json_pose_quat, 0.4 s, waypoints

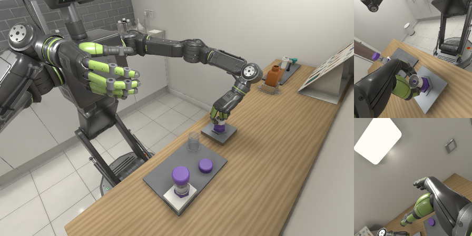R 499 -120 1314, 55 80 -22, 81 -58 -11, 96, tips 15 -12 123, 21 106 124, 4 106 125, -13 107 122, -28 104 102. L 558 225 947, -1 -1 -100, 47 88 -1, 35, tips 17 -21 125, 23 -70 126, 7 -70 125, -10 -42 56, -22 -41 51. Base. Camera 801 -327 1452, -51 57 -64, 78 63 -7
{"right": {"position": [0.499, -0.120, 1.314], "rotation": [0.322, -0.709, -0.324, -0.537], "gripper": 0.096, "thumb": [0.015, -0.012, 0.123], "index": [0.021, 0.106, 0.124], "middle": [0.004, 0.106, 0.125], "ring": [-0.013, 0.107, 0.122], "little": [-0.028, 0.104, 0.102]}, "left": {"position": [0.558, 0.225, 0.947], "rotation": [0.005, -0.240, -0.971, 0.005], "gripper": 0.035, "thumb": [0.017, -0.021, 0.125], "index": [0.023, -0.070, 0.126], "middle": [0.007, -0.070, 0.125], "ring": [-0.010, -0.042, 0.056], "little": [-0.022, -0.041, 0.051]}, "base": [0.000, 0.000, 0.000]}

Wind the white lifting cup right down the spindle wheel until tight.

{"right": {"rotation": [0.322, -0.709, -0.325, -0.537]}, "left": {"position": [0.559, 0.225, 0.947], "rotation": [0.006, -0.240, -0.971, 0.001], "gripper": 0.021, "thumb": [0.016, -0.026, 0.123], "index": [0.024, -0.067, 0.125], "middle": [0.007, -0.068, 0.124], "little": [-0.021, -0.041, 0.052]}}
